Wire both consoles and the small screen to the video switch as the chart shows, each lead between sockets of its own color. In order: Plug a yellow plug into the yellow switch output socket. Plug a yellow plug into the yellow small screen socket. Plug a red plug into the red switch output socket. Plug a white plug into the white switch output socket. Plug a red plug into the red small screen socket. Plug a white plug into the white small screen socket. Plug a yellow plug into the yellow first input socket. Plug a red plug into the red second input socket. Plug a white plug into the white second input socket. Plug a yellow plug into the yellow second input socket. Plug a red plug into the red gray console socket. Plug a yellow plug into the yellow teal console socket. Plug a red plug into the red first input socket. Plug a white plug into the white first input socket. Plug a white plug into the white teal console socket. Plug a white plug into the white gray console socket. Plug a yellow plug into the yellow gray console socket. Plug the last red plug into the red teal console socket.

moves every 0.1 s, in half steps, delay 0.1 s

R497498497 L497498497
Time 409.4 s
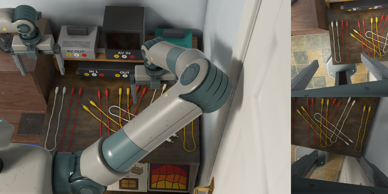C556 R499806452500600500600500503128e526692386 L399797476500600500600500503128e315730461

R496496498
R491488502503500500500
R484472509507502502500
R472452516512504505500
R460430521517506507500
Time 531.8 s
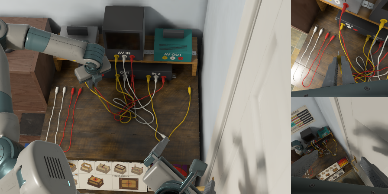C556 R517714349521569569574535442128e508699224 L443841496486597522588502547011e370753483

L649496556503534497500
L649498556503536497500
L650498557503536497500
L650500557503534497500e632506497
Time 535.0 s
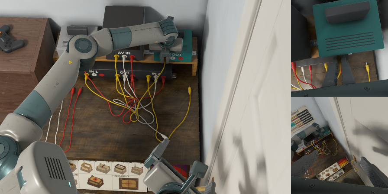C556 R517714349521569570574536442128e508699224 L511849532500597525600501496011e437769476

L500498506
L499498496
L499498493
hold
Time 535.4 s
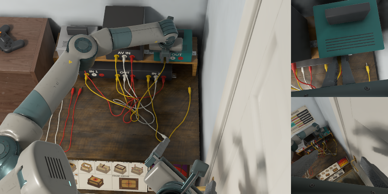C556 R517714349521569569574536442128e508699224 L511849533500596526600501496011e437768476

hold
hold
hold
hold
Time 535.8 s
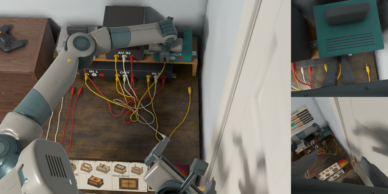C556 R517714350521569569574536442128e508699224 L511849533501596527600500496011e435768477

L499498496499500498510
L500498497499500498509
hold
L497498500500500500500
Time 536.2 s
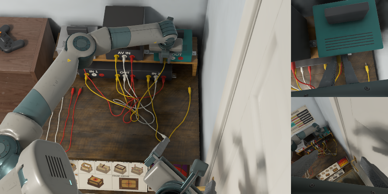C556 R517714349521569569573536442128e508699224 L511849532501596527600500496020e435768476

hold
hold
hold
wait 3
L494498500
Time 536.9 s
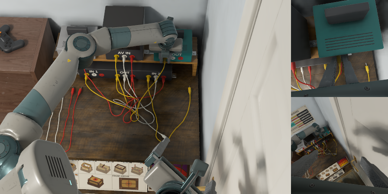C556 R517714349521569569574536442128e508699224 L511849532501596527600500496020e435768476

hold
hold
hold
hold
L498476491
